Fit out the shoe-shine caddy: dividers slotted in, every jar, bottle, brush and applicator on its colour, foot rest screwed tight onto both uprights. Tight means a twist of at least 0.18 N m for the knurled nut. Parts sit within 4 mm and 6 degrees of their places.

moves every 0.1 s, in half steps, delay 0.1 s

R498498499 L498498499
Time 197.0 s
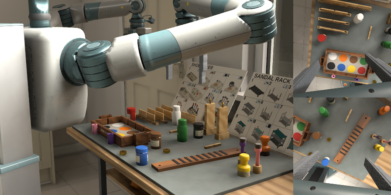C513 R533564588500600500576500435128e572511514 L489566689500600500576500435128e404509693

B501504496
B505515485
B510529470
B515541456
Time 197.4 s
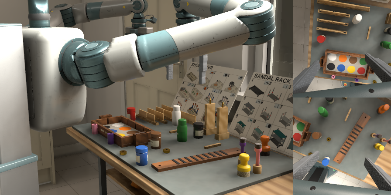C513 R533564587499600500574501433128e570511513 L492565689500600500574501433128e406509695

L492502509 B519550447
R495498504 B521556443
B521556442
B520551445
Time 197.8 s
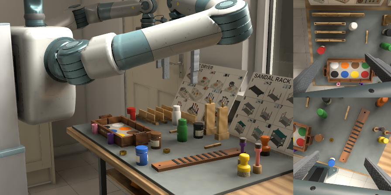C513 R527564589500600500563500422128e554511510 L502566696500600500563500422128e418509713

B517543453
B512532465
B506518480
hold
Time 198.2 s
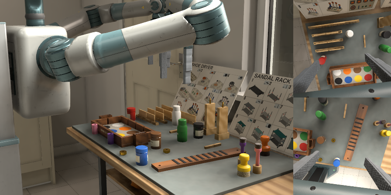C513 R524564591500600500553500415128e539511508 L513566700500600500553500415128e433509728

hold
hold
hold
hold
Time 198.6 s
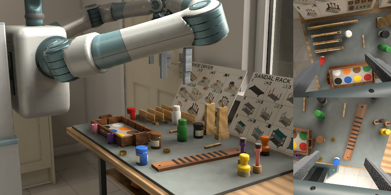C513 R524564589500600500552500415128e538511507 L513565698500600500552500415128e434509729

hold
hold
hold
hold
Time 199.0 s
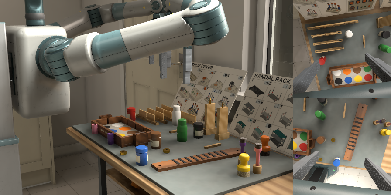C513 R524564590500600500552500415128e538511507 L513566699500600500552500415128e434509729

hold
hold
L489514509500474500460
L480534516500448500460
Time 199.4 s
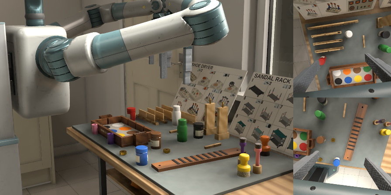C513 R524564590500600500552500415128e538511507 L513566699500600500553500415128e434509729

L472560527500424500460
L469576530500414500460
L468588532500410500460
L466596531500408500473e470536526
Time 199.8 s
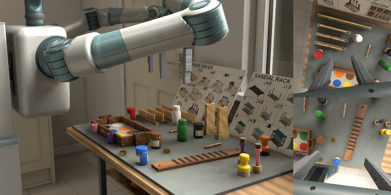C513 R524564590500600500552500415128e538511507 L509576704500600500585500447040e430512733

L466598531501406498500
L467600529501406498500
L467604529500406500500
L468606532500408500500
